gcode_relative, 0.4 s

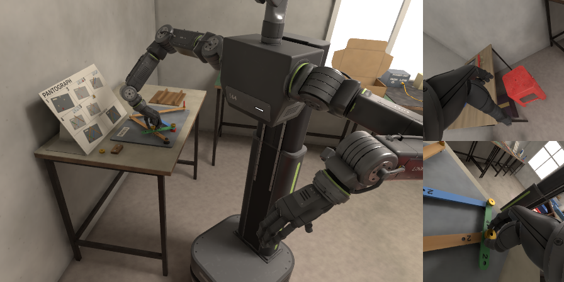R 192 -501 51, 0 0 -100, -82 57 0, 18, tips 12 23 104, 20 54 105, 5 54 106, -8 35 48, -18 35 44. L 398 371 278, 0 0 -100, -87 50 0, 81, tips 13 10 103, 18 -89 104, 3 -90 105, -11 -90 102, -24 -88 86. Base. Camera 764 539 699, -58 -63 -52, -76 65 6

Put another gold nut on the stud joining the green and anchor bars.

T1 G91 G1 X-2.5 Y-0.1 Z-0.5 A0.0 B0.0 C0.0 S3.1
T1 M100 (middle) -0.8 -1.3 -0.4
